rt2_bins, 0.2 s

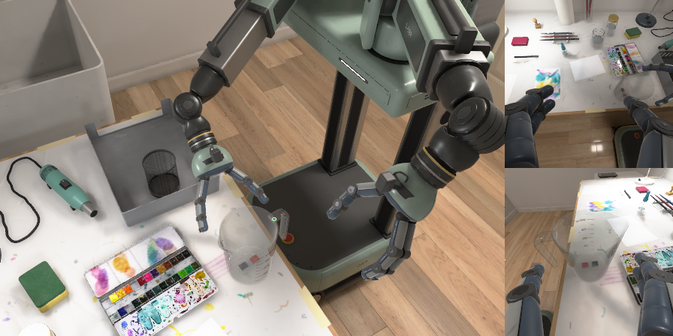R 515 256 124, -2 83 -56, 100 2 0, 126, tips 0 -75 146, 12 74 147, -12 74 147. L 432 522 310, 64 -7 -77, -11 -99 0, 101, tips 0 60 146, 12 -59 147, -12 -58 147. Camera 758 783 902, -32 -59 -74, -88 48 0

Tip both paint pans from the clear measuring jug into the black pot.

0 128 149 117 128 128 128 0 128 128 128 128 128 128 128 128 128 128 128 128 128 128 128 49 128 128 128 128 128 128 128 128 128
